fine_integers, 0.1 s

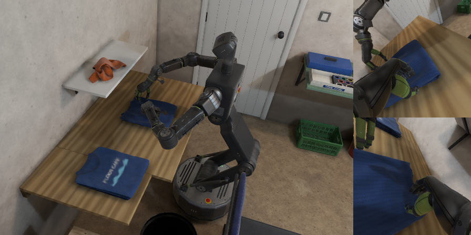R 554 19 72, 4 5 -100, 53 85 7, 37, tips 15 22 125, 21 73 126, 4 74 125, -12 74 122, -28 75 109. L 374 191 69, 1 -3 -100, -14 99 -3, 32, tips 14 -24 124, 21 -70 125, 4 -71 126, -13 -71 122, -28 -73 109. Base. Camera -222 1484 1327, 25 -72 -65, -92 -39 7
55432,1853,7160,8541,29963,957,3675,1488,2177,12462,2113,7273,12551,390,7431,12531,-1213,7354,12171,-2769,7481,10917,37406,19098,6906,-2150,31305,-482,3160,1445,-2370,12446,2081,-7006,12541,447,-7053,12578,-1260,-7057,12191,-2784,-7271,10926,0,0,0

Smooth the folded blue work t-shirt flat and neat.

52112,-115,7266,6537,30650,780,3286,1489,2403,12412,2113,7021,12497,389,7242,12530,-1213,7124,12172,-2765,7262,10905,37421,19126,6871,-2150,31307,-476,3185,1454,-2338,12451,2079,-7006,12565,448,-7046,12581,-1262,-7050,12194,-2778,-7254,10925,-11,-2,-1
